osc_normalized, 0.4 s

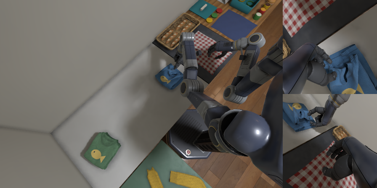R 311 -302 117, 13 5 -99, 93 35 14, 32, tips 15 24 124, 21 70 125, 4 70 125, -13 71 122, -28 73 109. L 456 -109 55, -4 65 -76, -5 76 65, 13, tips 15 -27 124, 16 -67 125, 6 -43 75, -10 -40 66, -21 -39 60. Base. Camera 247 420 930, 27 -23 -94, -72 -69 -4

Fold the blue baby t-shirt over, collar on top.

[0.000, 0.000, 0.000, 0.000, 0.000, 0.000, 0.33, 0.000, 0.000, 0.000, 0.000, 0.000, 0.000, 0.000, 0.000, 0.000, 0.000, 0.000, 0.000, 0.000, 0.000, 0.000, -0.017, 0.005, -0.061, 0.131, -0.002, -0.172, 0.73, 0.000, 0.000, 0.000, 0.000, 0.000, 0.000, 0.000, 0.000, 0.000, 0.000, 0.000, 0.000, 0.000, 0.000, 0.000, 0.000, 0.000, 0.000]
